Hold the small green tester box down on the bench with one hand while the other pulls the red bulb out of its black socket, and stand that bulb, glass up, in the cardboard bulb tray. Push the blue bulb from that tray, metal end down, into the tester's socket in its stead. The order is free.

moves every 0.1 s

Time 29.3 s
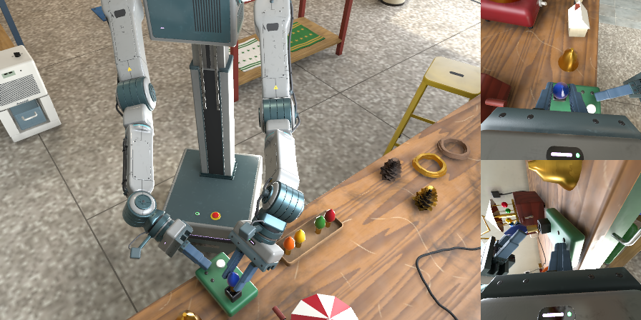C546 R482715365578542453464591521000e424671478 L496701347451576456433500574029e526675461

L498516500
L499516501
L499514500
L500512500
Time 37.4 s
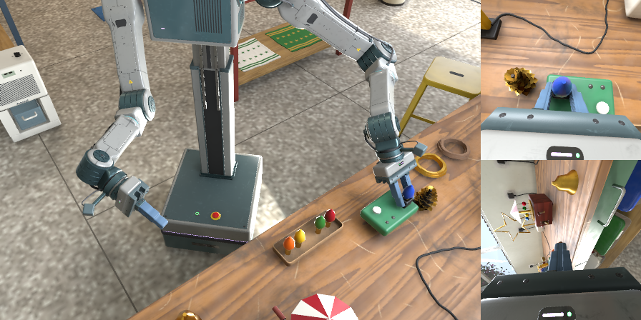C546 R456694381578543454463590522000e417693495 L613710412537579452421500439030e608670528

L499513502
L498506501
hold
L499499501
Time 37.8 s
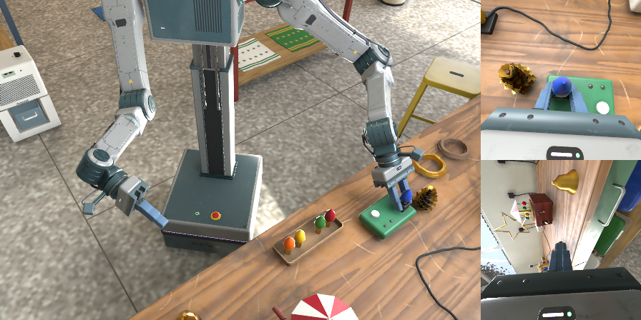C546 R456694381578543453463590522000e417693495 L613715412537579451421500439030e607672529

hold
hold
L499500501500500500526
hold
hold
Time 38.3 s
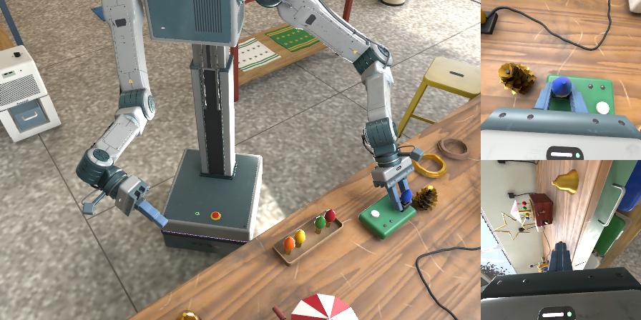C546 R456694381578543453463590522000e417693495 L613715412537579451421500439031e607672529

hold
hold
hold
L497490505
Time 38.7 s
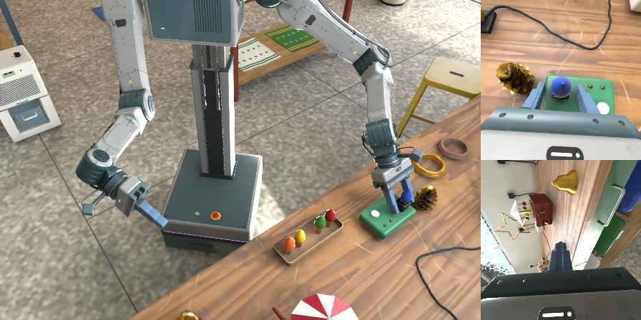C546 R456694381578543453463590522000e417693495 L612715412537579451421500439056e607673529

L492476511
L489460516
L487447518
L488446518
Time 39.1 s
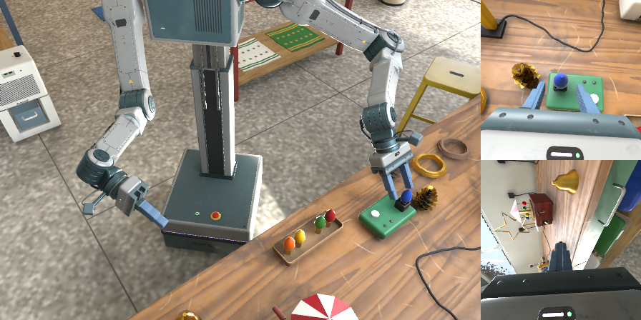C546 R456694381578543454463590522000e417693495 L609703417537579451421500439056e613661531

L490451514
L493465510
L496480506
hold
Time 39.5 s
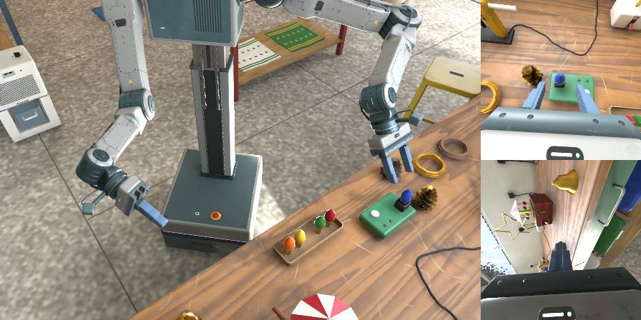C546 R456694381578543453464590522000e417693495 L607692419537579451421500439056e620642530

hold
hold
hold
hold
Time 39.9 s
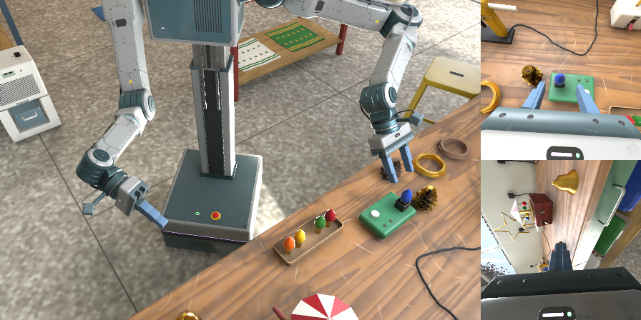C546 R456694381578543453463590522000e417693495 L607692419537579451421500439056e620640530

hold
hold
hold
hold
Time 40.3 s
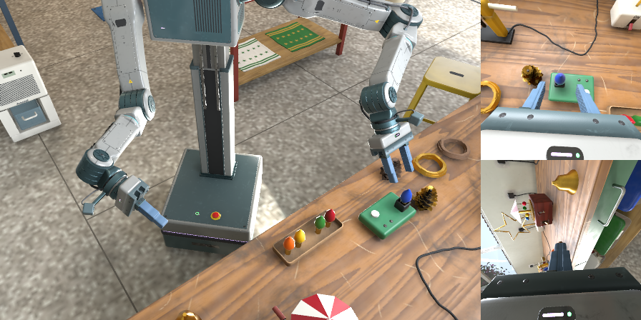C546 R456694381578543453463590522000e417693495 L607692419537579451421500439056e620640530

done
